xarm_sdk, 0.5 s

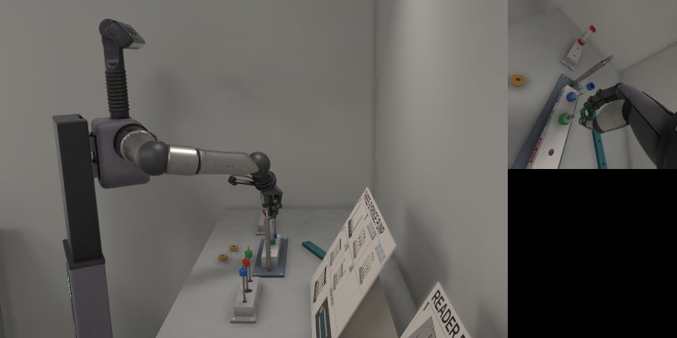R 408 -355 135, -1 -1 -100, 77 64 -1, 14, tips 12 26 105, 20 53 105, 5 53 106, -9 36 47. Base. Camera -222 -1709 604, 39 90 -21, 91 -40 -4
arm.set_servo_cartesian([408.3, -354.8, 134.9, -179.2, 0.1, 129.7])
arm.set_gripper_position(150)
arm.move_thumb(11.7, 26.2, 104.8)
arm.move_index(20.2, 52.9, 105.2)
arm.move_middle(4.9, 53.0, 105.7)
arm.move_ring(-8.6, 36.0, 46.9)
base.move(0.0, 0.0, 0.0)

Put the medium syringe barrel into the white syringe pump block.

arm.set_servo_cartesian([408.4, -353.9, 134.1, -179.7, -0.1, 74.8])
arm.set_gripper_position(0)
arm.move_thumb(14.6, 39.6, 100.7)
arm.move_index(19.2, 46.8, 102.9)
arm.move_middle(4.6, 46.0, 102.8)
arm.move_ring(-8.5, 35.5, 47.2)
base.move(0.1, 0.0, 0.0)
